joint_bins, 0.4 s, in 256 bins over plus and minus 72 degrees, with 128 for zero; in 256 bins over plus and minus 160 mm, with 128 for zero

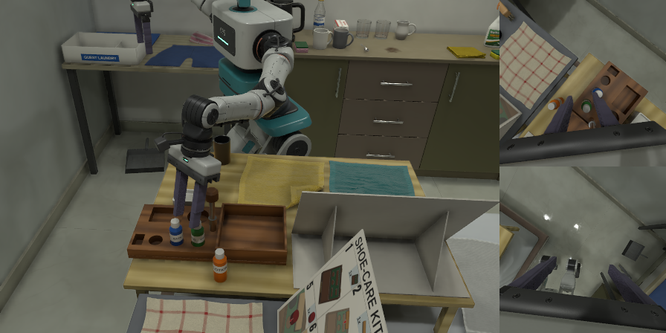R joints 131 46 -104 108 -59 97 -120, 390 -204 257, 0 0 -100, 0 -100 0, 128. L joints 81 58 -43 36 -124 95 -10, 519 682 142, 21 8 -97, 34 -94 -1, 49. Torso joints 260. Base. Camera 718 1435 809, -36 -75 -56, -91 42 2

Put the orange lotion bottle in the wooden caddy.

128 128 128 128 128 128 128 255 123 138 130 127 127 116 143 97 128 128 128 128
